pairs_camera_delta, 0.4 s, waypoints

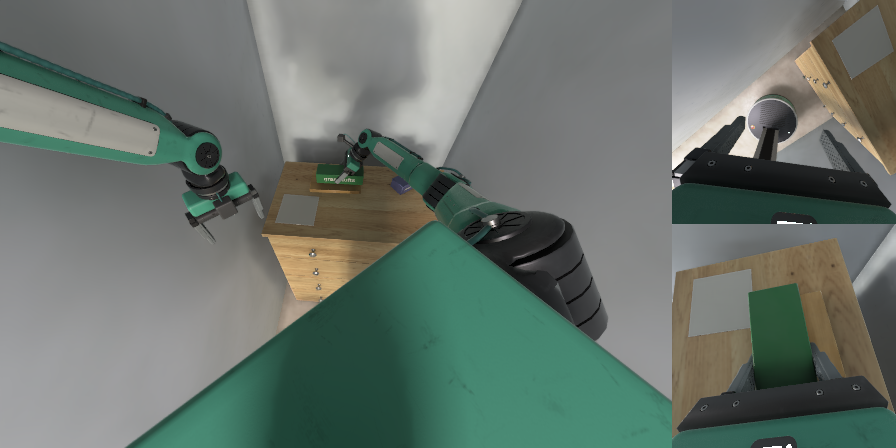R 10 -215 975, -57 45 69, 7 -81 59, 69. L -233 2 524, 0 59 81, 80 -49 36, 110. Camera 744, 0 -59 -81

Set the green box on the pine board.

R: position x=-17 y=-12 z=+29 rotation rx=+0.4 ry=-0.5 rz=-0.7 grip=-1 | L: position x=+0 y=+0 z=+0 rotation rx=+0.0 ry=+0.1 rz=+0.0
